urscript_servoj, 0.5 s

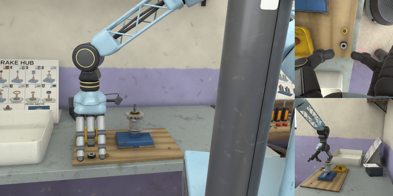R joints -13 52 54 104 -53 53 -105, 472 510 71, 0 -1 -100, -96 -29 1, 41, tips 0 -36 161, 30 124 158, 0 28 160, -30 120 161. Torso joints 520. Camera -309 280 453, 96 6 -27, 8 -100 4
servoj([-0.2329, 0.9086, 0.9367, 1.8203, -0.9190, 0.9294, -1.8341])
rq_move(187)
set_thumb([0.000, -0.036, 0.161])
set_index([0.030, 0.124, 0.158])
set_middle([0.000, 0.028, 0.160])
set_ring([-0.030, 0.120, 0.161])
set_torso([0.520])

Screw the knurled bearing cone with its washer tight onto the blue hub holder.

servoj([-0.2402, 0.9267, 0.9159, 1.8266, -0.9404, 0.8986, -1.8222])
rq_move(193)
set_thumb([0.000, -0.031, 0.158])
set_index([0.030, 0.125, 0.157])
set_ring([-0.030, 0.123, 0.158])
